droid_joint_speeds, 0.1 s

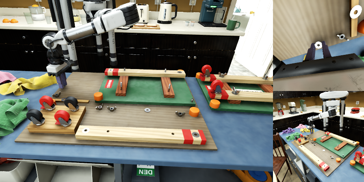R joints -8 101 103 126 88 73 -164, 473 -309 834, 0 0 -100, 73 -68 0, 23. Torso joints 617. Base. Camera 1288 -400 1263, -70 47 -54, 55 83 2

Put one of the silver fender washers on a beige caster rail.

[-0.49, 0.11, -0.23, 0.28, -0.15, 0.10, 0.21, 0.99, 0.003, 0.000, 0.000, 0.00]
